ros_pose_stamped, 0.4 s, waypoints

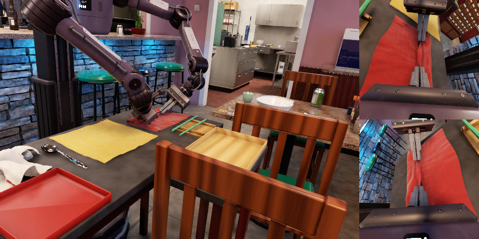R 370 67 25, -38 69 -61, 85 0 -53, 2. L 370 187 25, -37 -70 -61, -85 -1 53, 2. Base. Camera 987 -743 379, -47 82 -33, 85 52 8
right_pose: {position: {x: 0.3700, y: 0.0669, z: 0.0249}, orientation: {x: -0.702, y: -0.559, z: -0.076, w: 0.434}}
right_gripper: {position: 0.0020}
left_pose: {position: {x: 0.3698, y: 0.1869, z: 0.0254}, orientation: {x: 0.705, y: -0.554, z: 0.077, w: 0.435}}
left_gripper: {position: 0.0024}
base: {forward: 0.0000, left: 0.0000, turn_left: 0.000}

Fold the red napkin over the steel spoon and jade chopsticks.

right_pose: {position: {x: 0.3700, y: 0.0668, z: 0.0252}, orientation: {x: -0.702, y: -0.559, z: -0.076, w: 0.434}}
right_gripper: {position: 0.0120}
left_pose: {position: {x: 0.3693, y: 0.1864, z: 0.0255}, orientation: {x: 0.703, y: -0.557, z: 0.075, w: 0.436}}
left_gripper: {position: 0.0124}
base: {forward: 0.0001, left: -0.0001, turn_left: 0.000}
